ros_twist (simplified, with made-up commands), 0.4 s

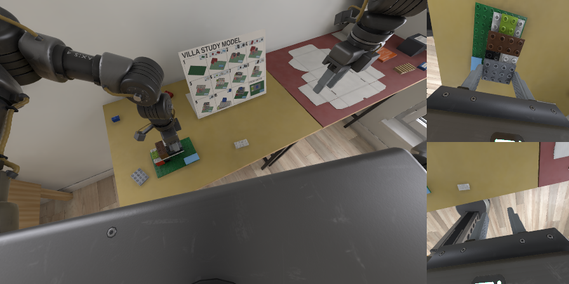R 381 -407 314, 0 1 -100, 24 -97 -1, 42. L 413 85 101, 0 0 -100, 97 24 0, 63. Camera 110 -14 622, 45 -10 -89, -21 -98 0

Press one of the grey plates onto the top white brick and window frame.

right_twist: {linear: {x: 0.000, y: 0.000, z: 0.000}, angular: {x: 0.00, y: 0.00, z: 0.00}}
right_gripper: {position: 0.042}
left_twist: {linear: {x: -0.001, y: 0.000, z: 0.019}, angular: {x: 0.01, y: 0.01, z: 0.01}}
left_gripper: {position: 0.074}
